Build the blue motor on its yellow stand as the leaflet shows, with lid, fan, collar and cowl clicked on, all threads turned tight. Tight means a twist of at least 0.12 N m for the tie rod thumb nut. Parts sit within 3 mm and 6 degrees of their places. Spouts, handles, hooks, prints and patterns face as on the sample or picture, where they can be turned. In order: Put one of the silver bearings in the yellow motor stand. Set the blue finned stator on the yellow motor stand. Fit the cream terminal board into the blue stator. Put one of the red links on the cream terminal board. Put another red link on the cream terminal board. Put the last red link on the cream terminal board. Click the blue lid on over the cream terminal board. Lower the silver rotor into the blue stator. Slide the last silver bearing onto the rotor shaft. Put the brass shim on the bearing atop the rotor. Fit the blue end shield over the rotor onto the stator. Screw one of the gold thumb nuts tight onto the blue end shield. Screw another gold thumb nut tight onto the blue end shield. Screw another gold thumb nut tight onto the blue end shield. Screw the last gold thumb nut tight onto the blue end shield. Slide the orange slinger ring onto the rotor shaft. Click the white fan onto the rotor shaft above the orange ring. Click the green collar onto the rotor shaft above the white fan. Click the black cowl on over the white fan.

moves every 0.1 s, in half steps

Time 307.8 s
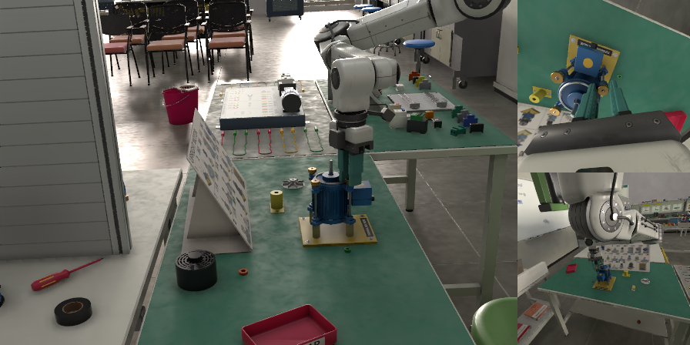C521 R541626554500600500556500417025e543563640

R499500498500390500500e482454495
R500500500500390500500
R500500500500398500500e484452494
R500500500500434500500
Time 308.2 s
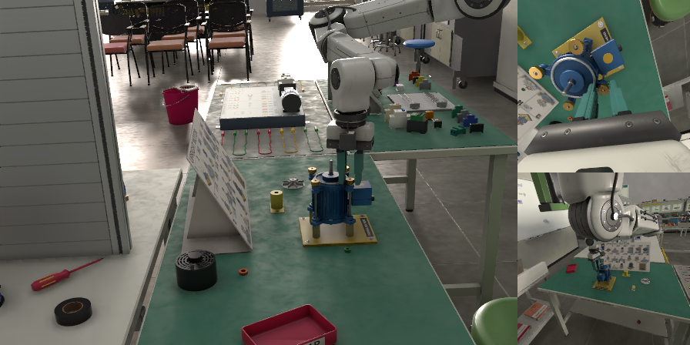C521 R541626554500600500597500476025e540553639

hold
R500500500500496500500
R500500500500500500487
hold
hold
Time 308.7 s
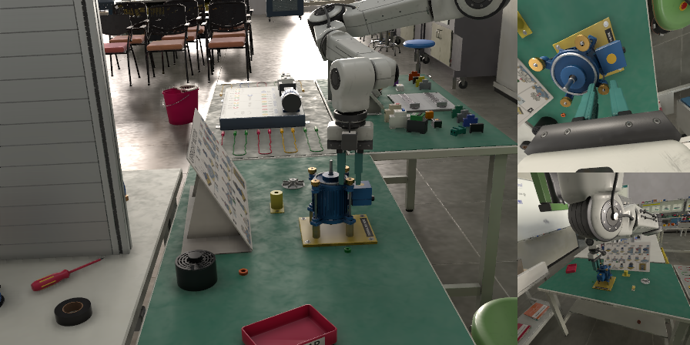C521 R541626554500600500598500482023e539551638

hold
hold
hold
R500500500500506500500
R500500500500538500500
